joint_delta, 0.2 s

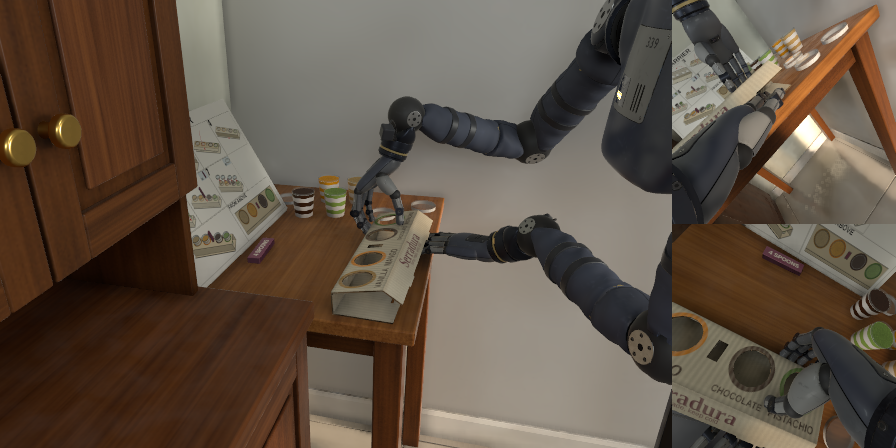R joints 18 36 -23 108 40 -89 43, 477 -221 856, -32 27 -91, 92 -12 -36, 59, tips 16 10 125, 21 84 125, 4 86 126, -12 88 121, -27 82 109. L joints 3 1 -70 93 -38 -50 53, 328 -189 764, 28 -22 -94, -80 49 -35, 27, tips 56 -104 74, 27 -144 96, 5 -147 109, -17 -138 104, -40 -121 87. Torso joints 739. Base. Camera 393 803 1302, 16 -90 -40, -99 -17 -1

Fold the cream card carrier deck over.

R495500499500496506499485t499502500i500498500m500498500r500500500l500499500 L505498503516532477477497i500500500m498507506r500503502l500499499 B500500500
